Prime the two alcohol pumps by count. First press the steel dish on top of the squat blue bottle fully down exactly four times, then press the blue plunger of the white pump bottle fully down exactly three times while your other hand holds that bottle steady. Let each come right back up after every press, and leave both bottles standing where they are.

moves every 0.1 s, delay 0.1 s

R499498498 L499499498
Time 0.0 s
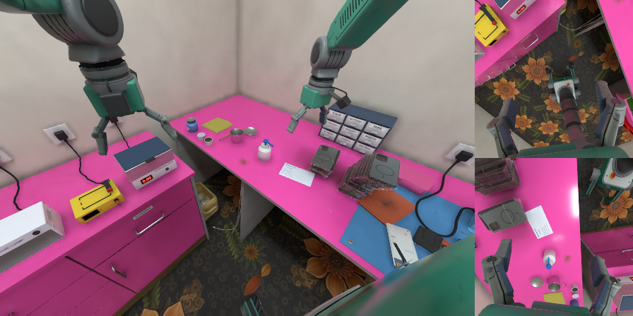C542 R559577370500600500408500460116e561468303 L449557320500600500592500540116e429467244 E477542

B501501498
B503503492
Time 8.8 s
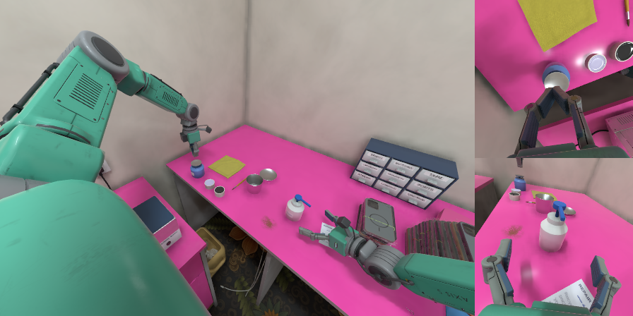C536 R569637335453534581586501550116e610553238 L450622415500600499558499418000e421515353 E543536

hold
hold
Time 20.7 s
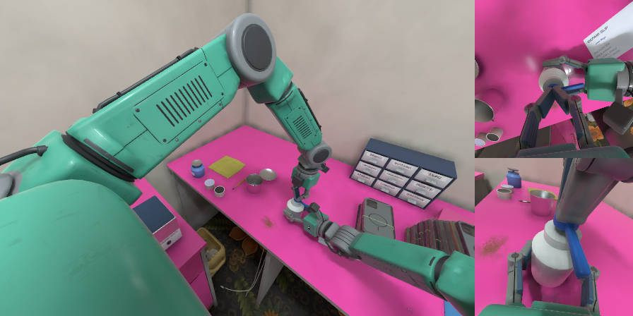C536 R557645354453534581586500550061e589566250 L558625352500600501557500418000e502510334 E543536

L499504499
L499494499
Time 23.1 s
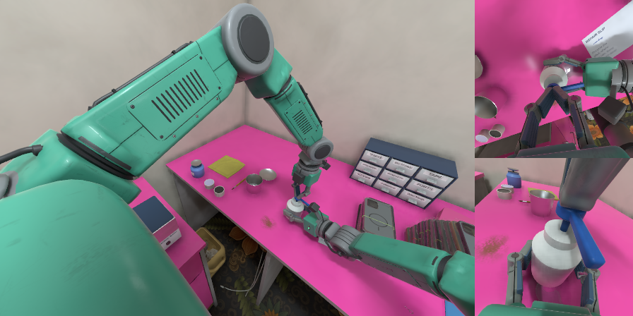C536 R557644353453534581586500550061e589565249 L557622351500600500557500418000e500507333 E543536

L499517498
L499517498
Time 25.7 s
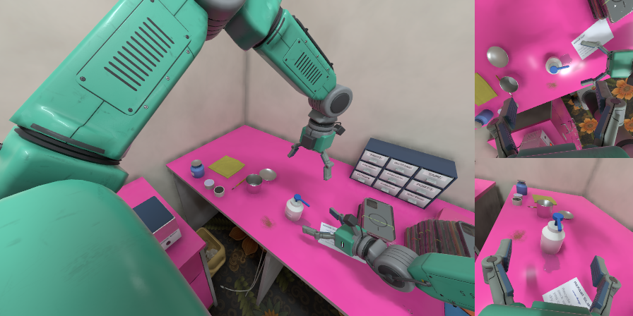C536 R569629331453534581587500550116e612545236 L557588351500600500557500418116e488488328 E543536

hold
hold
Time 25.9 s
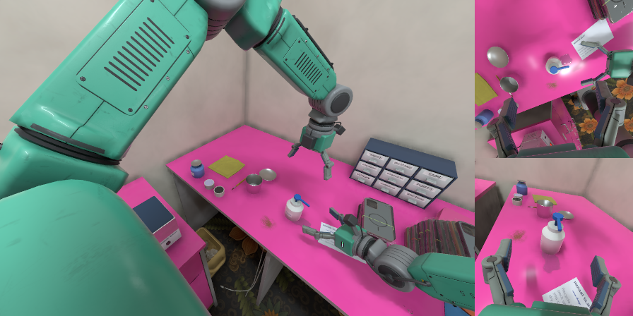C536 R569629331453534581587500550116e612545236 L557588352500600500557500418116e488488328 E543536

L499499498
R499499499
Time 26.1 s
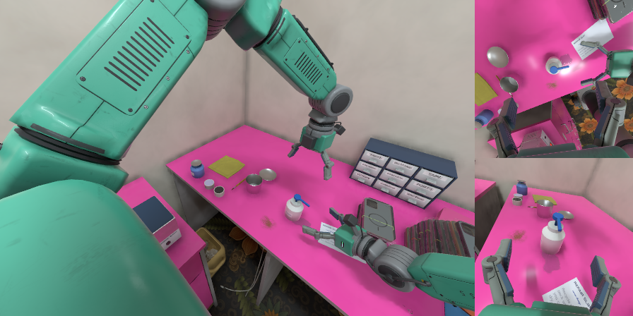C536 R569629331453534581587500550116e612545236 L557588351500600500557500418116e488488328 E543536

L499499499
hold
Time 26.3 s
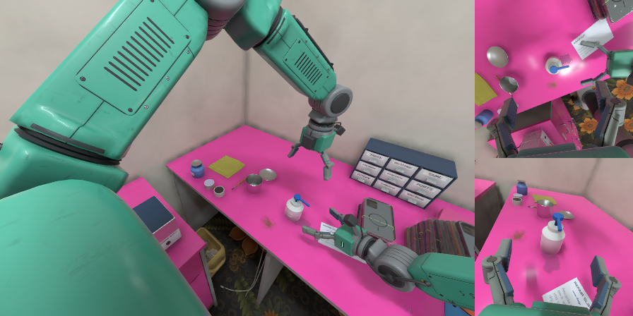C536 R569629332453534581587500550116e612545236 L557588351500600500557500418116e488488328 E543536

hold
hold
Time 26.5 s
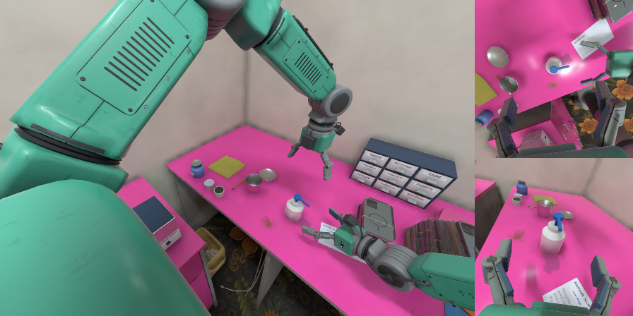C536 R569630332453534581587500550116e612545236 L557588351500600500557500418116e488488328 E543536

hold
hold
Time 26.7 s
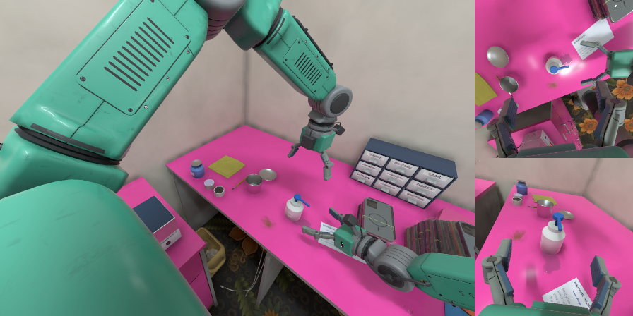C536 R569630332453534581587500550116e612545236 L557588351500600500557500418116e488488328 E543536

hold
hold
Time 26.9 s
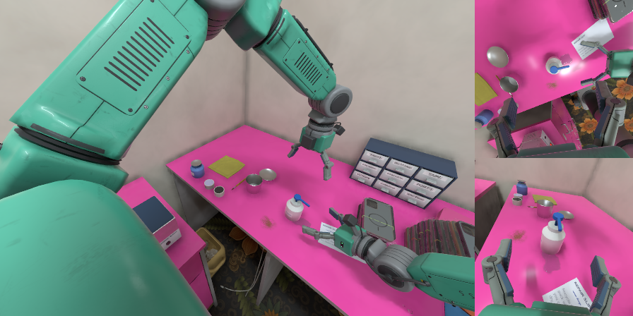C536 R569630332453534581587500550116e612545236 L557588351500600500557500418116e488488328 E543536

hold
hold
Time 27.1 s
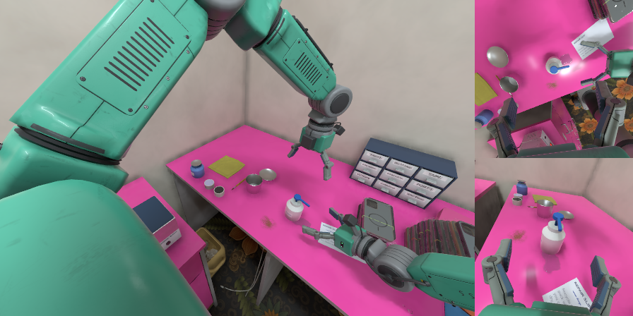C536 R569630332453534581587500550116e612545236 L557588351500600500557500418116e488488328 E543536

hold
hold
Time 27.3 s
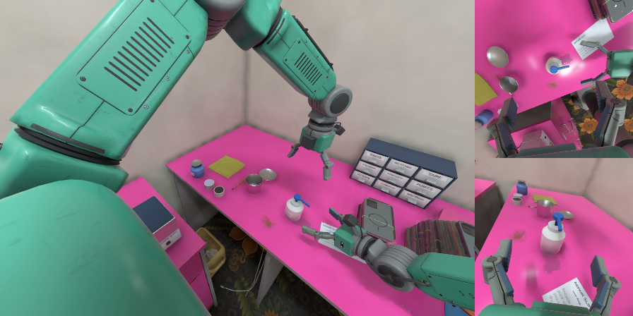C536 R569630332453534581587500550116e612545236 L557588351500600500557500418116e488488328 E543536

hold
hold
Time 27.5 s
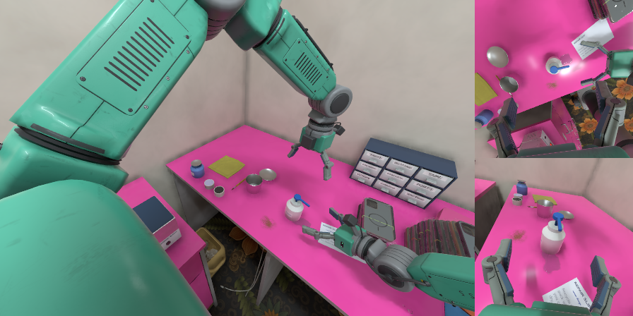C536 R569630332453534581587500550116e612545236 L557588351500600500557500418116e488488328 E543536

hold
hold
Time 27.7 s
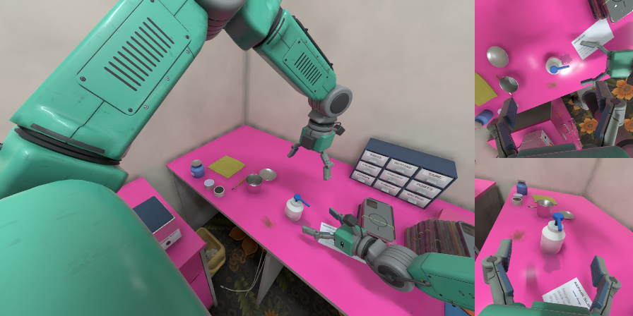C536 R569630332453534581587500550116e612545236 L557588351500600500557500418116e488488328 E543536

done
